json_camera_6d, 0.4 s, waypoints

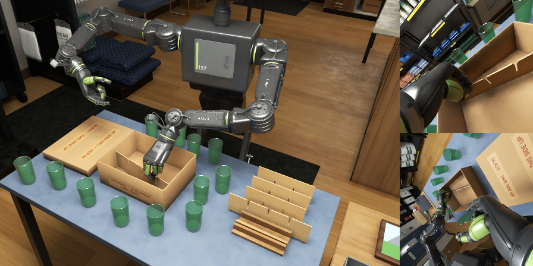R -347 -151 1331, 94 22 -24, -14 94 31, 43, tips 15 7 125, 15 87 125, 6 44 75, -10 40 66, -22 39 59. L -172 150 1286, -10 84 53, 55 -40 73, 0, tips 14 -38 124, 24 -51 125, 6 -53 125, -10 -43 56, -22 -42 51. Base. Camera 981, 3 -80 -60
{"right": {"position": [-0.347, -0.151, 1.331], "rotation": [-0.296, 0.255, -0.920, -0.143, 0.941, 0.307], "gripper": 0.043, "thumb": [0.015, 0.007, 0.125], "index": [0.015, 0.087, 0.125], "middle": [0.006, 0.044, 0.075], "ring": [-0.010, 0.040, 0.066], "little": [-0.022, 0.039, 0.059]}, "left": {"position": [-0.172, 0.150, 1.286], "rotation": [-0.829, -0.364, 0.425, 0.551, -0.397, 0.734], "gripper": 0.000, "thumb": [0.014, -0.038, 0.124], "index": [0.024, -0.051, 0.125], "middle": [0.006, -0.053, 0.125], "ring": [-0.010, -0.043, 0.056], "little": [-0.022, -0.042, 0.051]}, "base": [0.000, 0.000, 0.000]}

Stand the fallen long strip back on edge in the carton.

{"right": {"position": [-0.347, -0.151, 1.331], "rotation": [-0.296, 0.255, -0.920, -0.143, 0.941, 0.306], "gripper": 0.043, "thumb": [0.015, 0.007, 0.125], "index": [0.015, 0.086, 0.125], "middle": [0.006, 0.044, 0.075], "ring": [-0.010, 0.040, 0.066], "little": [-0.021, 0.039, 0.059]}, "left": {"position": [-0.167, 0.150, 1.295], "rotation": [-0.905, -0.281, 0.318, 0.417, -0.445, 0.793], "gripper": 0.001, "thumb": [0.016, -0.049, 0.120], "index": [0.022, -0.047, 0.123], "middle": [0.006, -0.049, 0.123], "ring": [-0.010, -0.042, 0.056], "little": [-0.021, -0.041, 0.051]}, "base": [0.000, 0.000, 0.000]}
